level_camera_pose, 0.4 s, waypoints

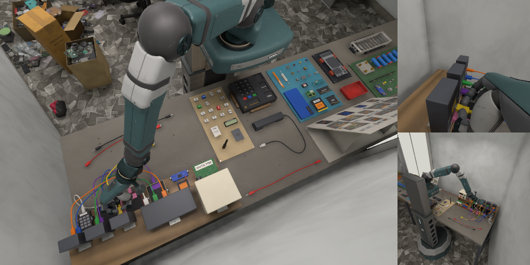R -242 747 11, 14 82 -56, -96 -2 -27, 1, tips 16 35 107, 19 57 109, 7 45 62. Base. Camera 1690, 3 93 38, 100 -3 0
R439687253514582444404498473001t500500500i500500500m500500500 B500500500

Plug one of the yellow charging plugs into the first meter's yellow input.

R440686252514582444404498473000t504522486i505479483 B500500501
